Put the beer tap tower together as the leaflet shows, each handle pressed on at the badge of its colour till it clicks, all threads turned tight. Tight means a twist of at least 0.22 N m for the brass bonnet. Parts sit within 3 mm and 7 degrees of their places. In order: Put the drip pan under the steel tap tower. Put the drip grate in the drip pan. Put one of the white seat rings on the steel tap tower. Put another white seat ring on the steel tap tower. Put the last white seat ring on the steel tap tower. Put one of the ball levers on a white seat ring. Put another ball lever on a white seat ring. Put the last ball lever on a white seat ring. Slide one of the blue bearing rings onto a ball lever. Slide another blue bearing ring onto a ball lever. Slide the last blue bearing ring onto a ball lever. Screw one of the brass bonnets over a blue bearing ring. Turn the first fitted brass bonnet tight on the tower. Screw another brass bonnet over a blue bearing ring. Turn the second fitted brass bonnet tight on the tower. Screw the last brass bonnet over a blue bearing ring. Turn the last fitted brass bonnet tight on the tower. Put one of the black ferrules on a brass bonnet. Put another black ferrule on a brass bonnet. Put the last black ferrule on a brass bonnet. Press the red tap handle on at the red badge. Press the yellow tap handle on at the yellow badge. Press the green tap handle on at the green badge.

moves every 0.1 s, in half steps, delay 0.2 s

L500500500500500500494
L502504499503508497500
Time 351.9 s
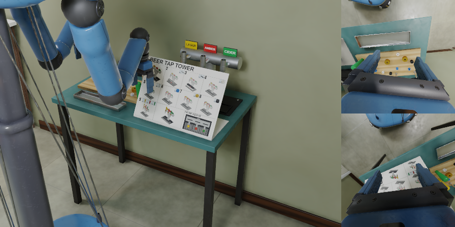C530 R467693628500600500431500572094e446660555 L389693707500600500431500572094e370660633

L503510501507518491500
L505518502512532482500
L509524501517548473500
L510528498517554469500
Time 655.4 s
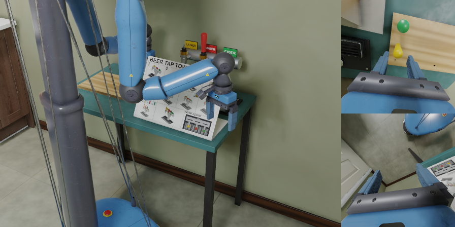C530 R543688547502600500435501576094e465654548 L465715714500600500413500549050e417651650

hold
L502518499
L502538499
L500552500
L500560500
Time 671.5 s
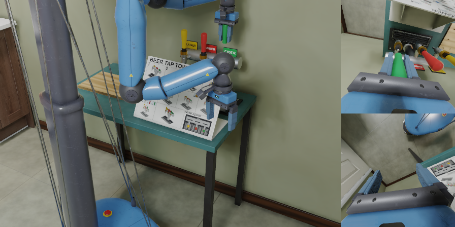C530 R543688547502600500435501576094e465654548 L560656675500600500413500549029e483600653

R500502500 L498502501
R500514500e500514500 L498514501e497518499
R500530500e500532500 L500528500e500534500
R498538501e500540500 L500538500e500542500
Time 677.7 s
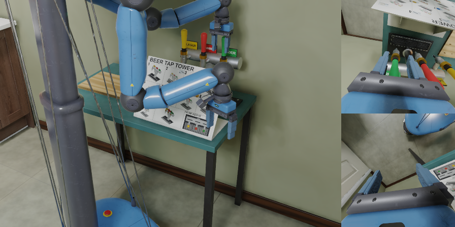C530 R543697547502600500435501576094e466663548 L553665667503600502413502550050e475625648

L451476486507500461500
L444470485506500459500
L444468485504500471500
L449470487
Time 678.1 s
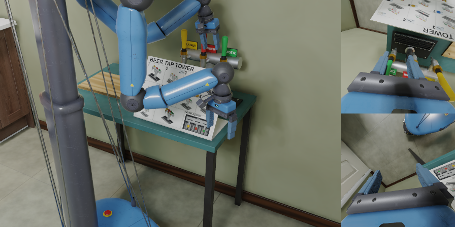C530 R543697547502600500435501576094e466663548 L542659662526596508415518550050e459642643

L464478491501500497500
L479486495500500496500
L487494497500500496500
L493496499
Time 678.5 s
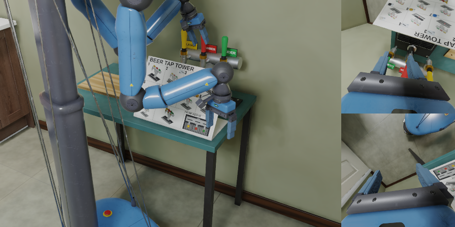C530 R542697547502600500435501576094e466663548 L531653660539592509419529551050e449650641

hold
hold
hold
hold
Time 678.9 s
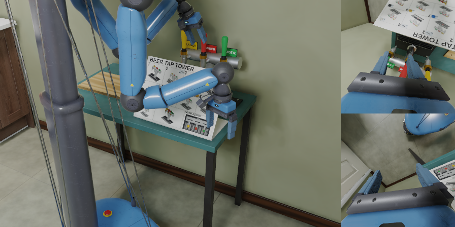C530 R543697547502600500435501576094e466663548 L529652659540591509419531551050e447651640

hold
hold
hold
hold
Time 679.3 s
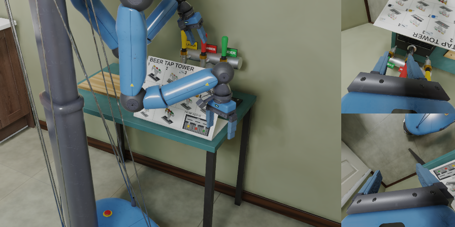C530 R543697547502600500435501576094e466663548 L530652659540591509419530551050e447651640

hold
hold
hold
hold
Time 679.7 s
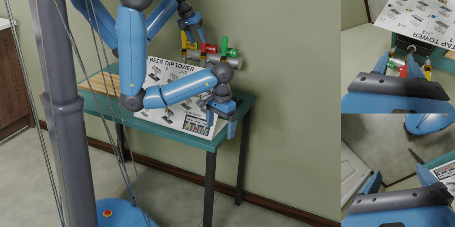C530 R543697547502600500435501576094e466663548 L529652659540591509419530551050e447651640

hold
hold
hold
hold
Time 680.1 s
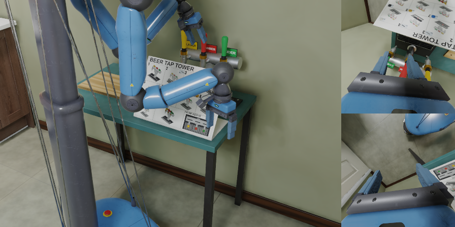C530 R543697547502600500435501576094e466663548 L530652659540591509419530551050e447651640

done
